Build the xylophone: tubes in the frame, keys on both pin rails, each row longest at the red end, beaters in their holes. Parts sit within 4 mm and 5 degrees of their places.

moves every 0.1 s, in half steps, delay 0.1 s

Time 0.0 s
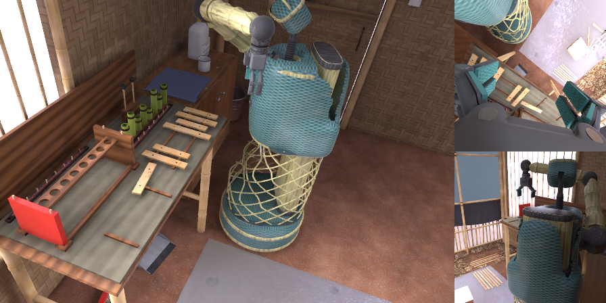C539 R540663555500600500503500400112e488627661

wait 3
Re497496500
hold
Re496492499
R500502500e496490499
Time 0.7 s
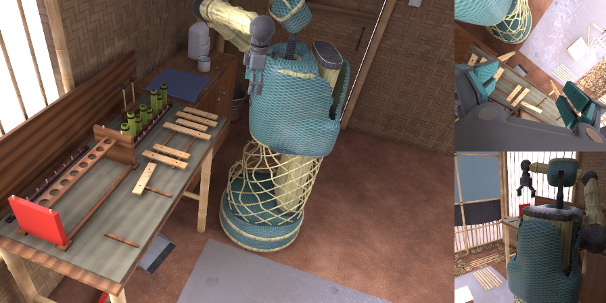C539 R540663555500600500503500400112e487627661

Re494486501
Re493488499
Re493486499
Re493484499
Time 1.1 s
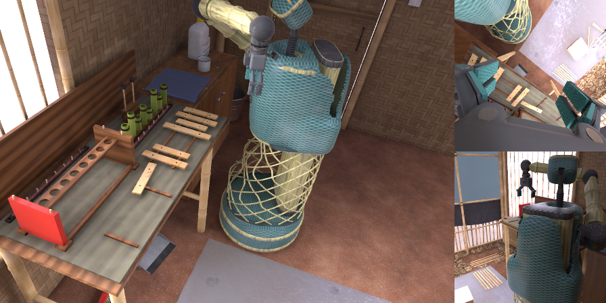C539 R540663555500600501503501400112e486623661

Re491482498
Re491480498
Re491478498
Re491478498
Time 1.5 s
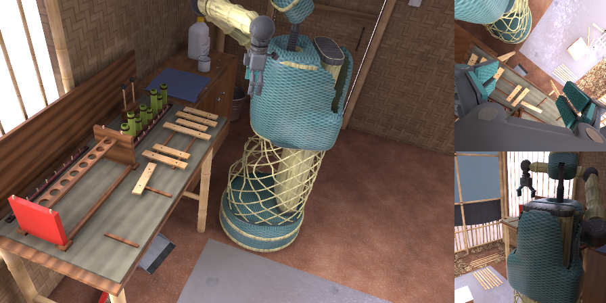C539 R540663555500600501503501400112e484619661

Re490478497
Re490476497
Re490474497
Re490474497
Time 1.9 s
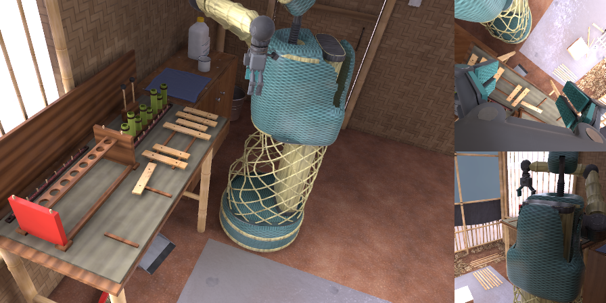C539 R540663556500600501503501400112e482615660

Re490472497
R500502500e491472495
Re491472495
Re491474495
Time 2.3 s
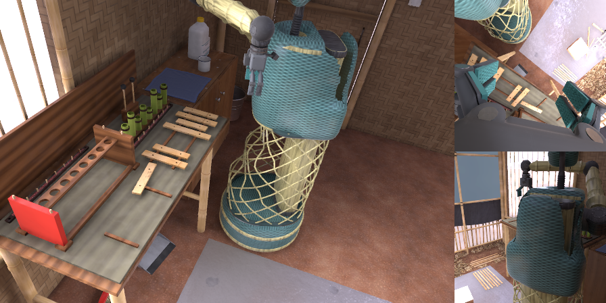C539 R540663555500600501503501400112e480609659

Re491474495
Re492474497
Re492474497
Re494476495
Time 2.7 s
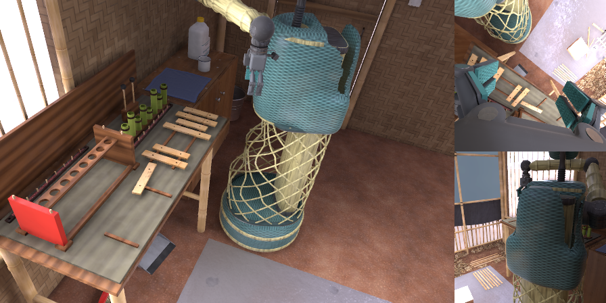C539 R540663555500600501503501400112e478604658

Re494476495
Re494478495
R500498500e494476495
Re494476495
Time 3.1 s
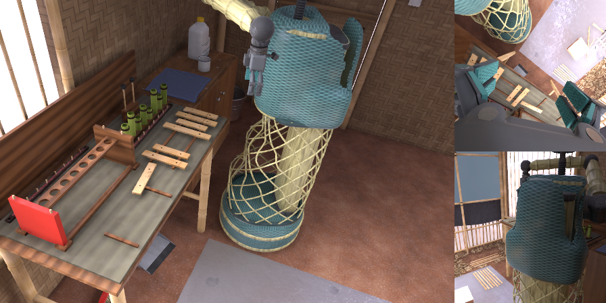C539 R540663555500600501503501400112e477598657

Re494476495
Re494478495
Re495476494
Re495476494
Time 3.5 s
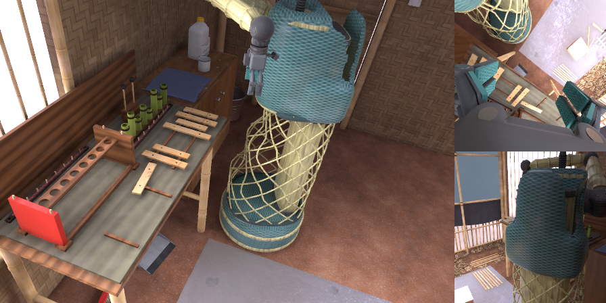C539 R540663555500600501503501400112e476593656

Re495476494
R501498498e495476494
Re495476494
Re495476494
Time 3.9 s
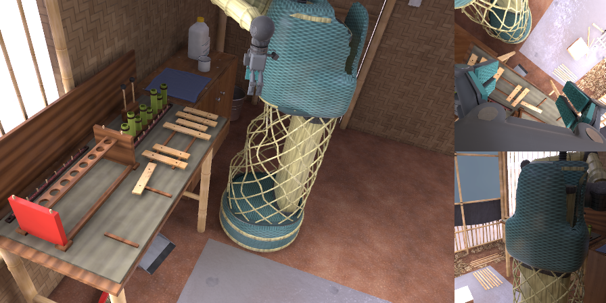C539 R540663555500600501503501400112e475588655

Re495478494
Re495480496
Re497484498
R500498500e497486498
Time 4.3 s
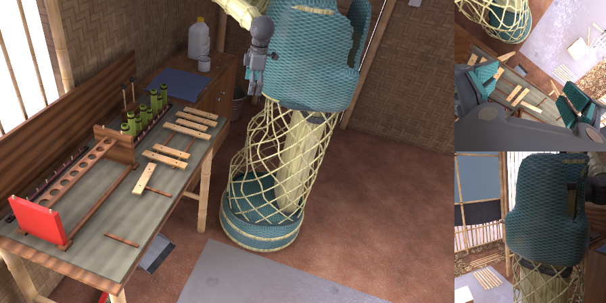C539 R540663555500600501503501400112e474584653

Re497488498
Re497488498
hold
Re498494499
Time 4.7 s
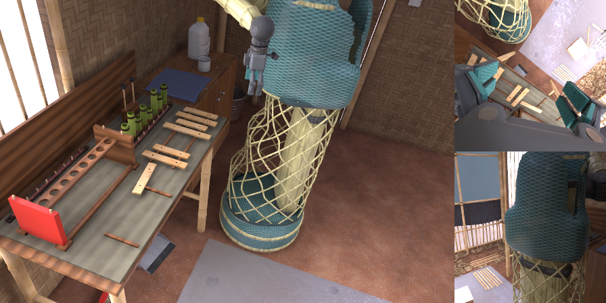C539 R540663555500600501503501400112e473581652

R500498500
hold
hold
hold
B500500501
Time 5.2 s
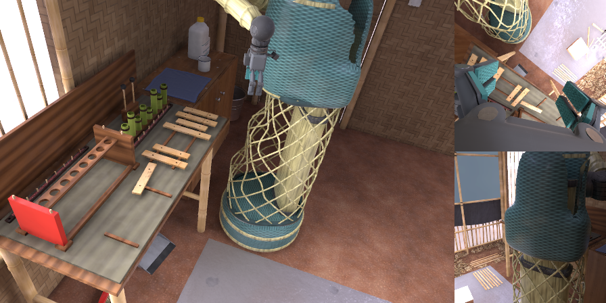C539 R540663555500600501503501400112e473580652

B500500505
B500500512
R500500500 B500500519
B500500527
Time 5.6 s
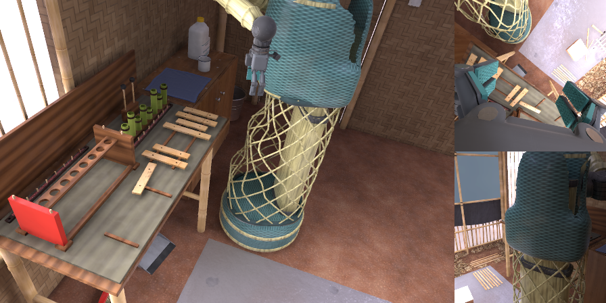C539 R542663554500600501505500400112e473580650

R501500498 B500500535
B500500541
B500500547
B500500554
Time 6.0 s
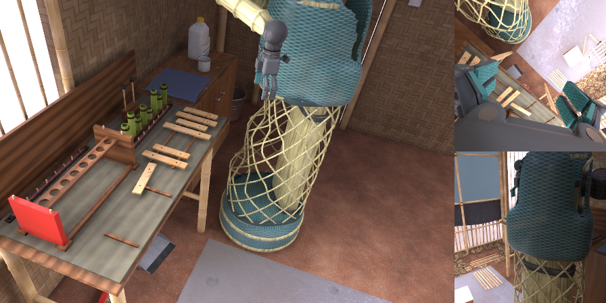C539 R552663548500600501516501401112e473580637

B500500560
B500500566
R503500500 B500500570
B500500573
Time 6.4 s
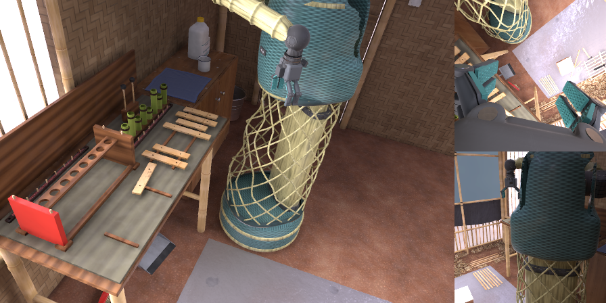C539 R574663539500600501537501407112e479580607

B500500577
B500500581
B500500583
B500500584
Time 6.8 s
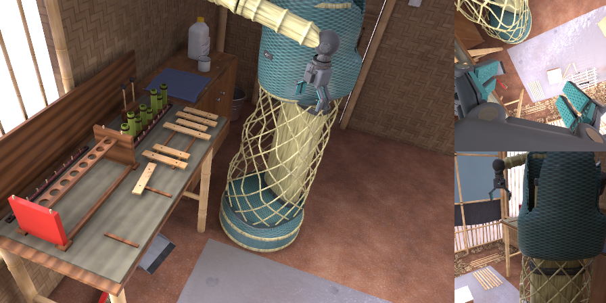C539 R597663535500600501555501417112e488580586

B500500585
B500500585
B500500584
B500500583
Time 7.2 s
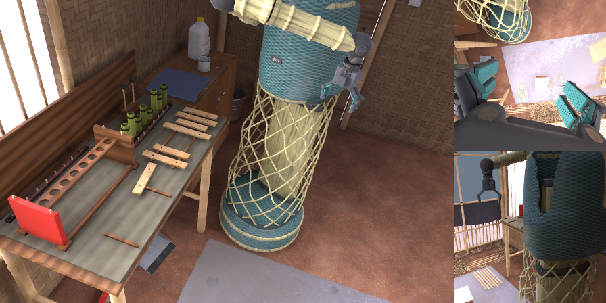C539 R625663537500600501574501433112e507580559

B500500580
B500500578
B500500575
B500500570
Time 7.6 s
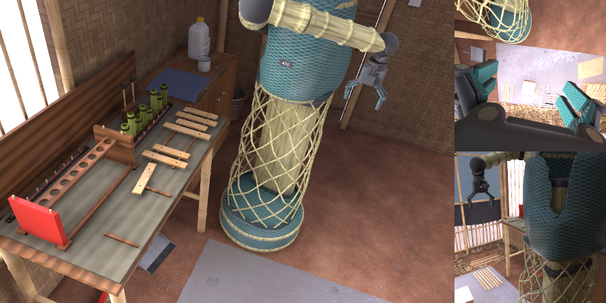C539 R651663546499600500588501453112e531580538

B500500565
B500500562
B500500556
B500500551
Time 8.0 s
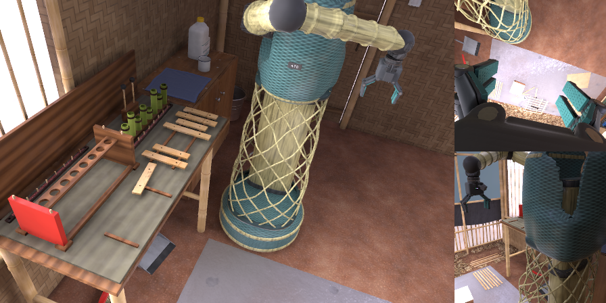C539 R669663556499600500596501471112e554580525

B500500543
B500500536
R498498499 B500500530
B500500522
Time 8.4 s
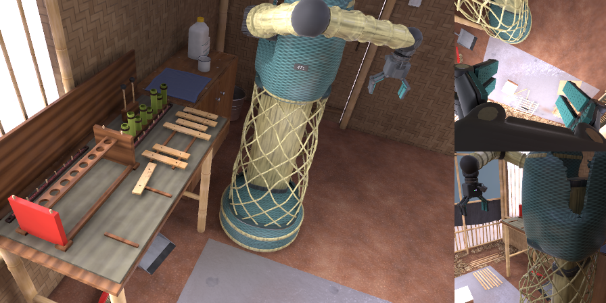C539 R680663565499600500599501483112e570580520

B500500515
R498500499
B502500501
B507500497
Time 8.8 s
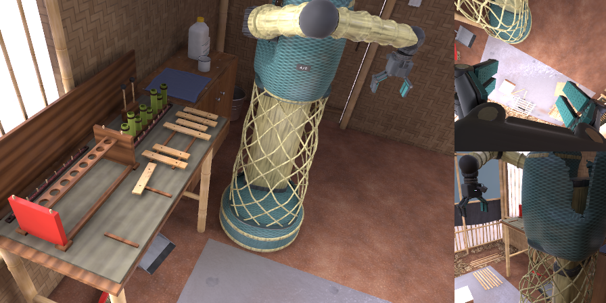C539 R683663568499600500599501486112e576580518

R498500499 B514500495
B520500493
B527500491
B533500488
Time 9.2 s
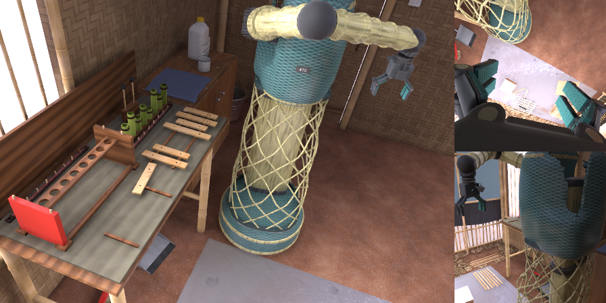C539 R680663560499600500599501485112e574580513

B539500486
B543499485
B549499483
B555499484
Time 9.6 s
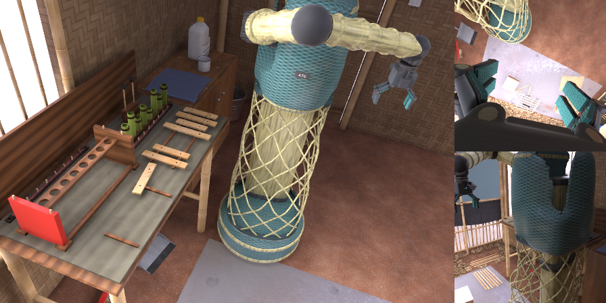C539 R676662541499600500598501481112e566580499

B558499482
B562499479
B565499478
B567499477
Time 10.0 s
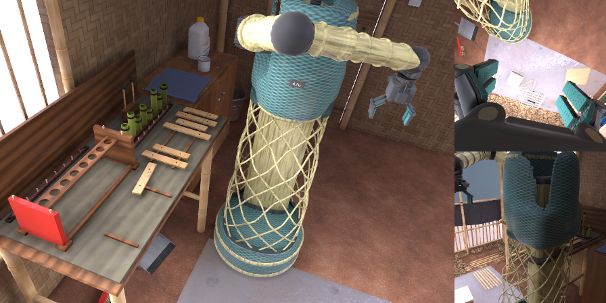C539 R660662511500600500597500475112e551582475

B567499478
B569499477
B570498478
B571498474
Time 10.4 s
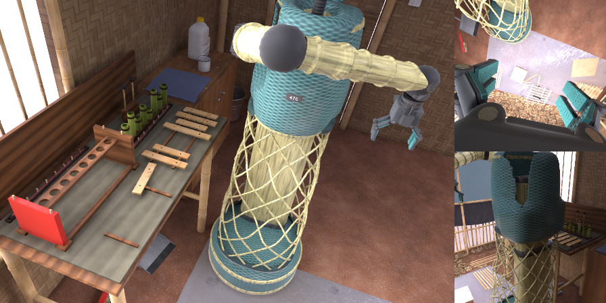C539 R652663478499600500595501469112e537582451

B570498478
B567498479
B565499479
B562499481
